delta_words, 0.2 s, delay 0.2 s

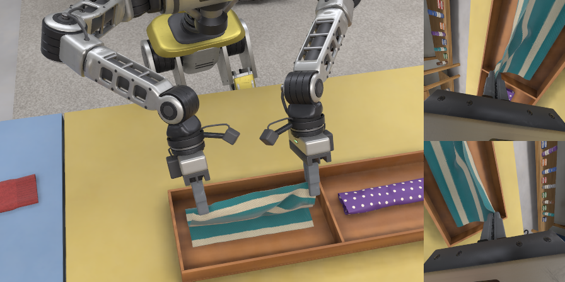R -16 850 559, 21 84 -50, 16 -53 -83, 2. L 205 854 606, 15 85 -51, -16 53 83, 2. Base. Camera 973, 0 76 65, 100 0 0

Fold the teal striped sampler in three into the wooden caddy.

R right 1 down 37 near 6 tipnear 1 open 2 L right 3 down 36 near 14 tipnear 2 close 2
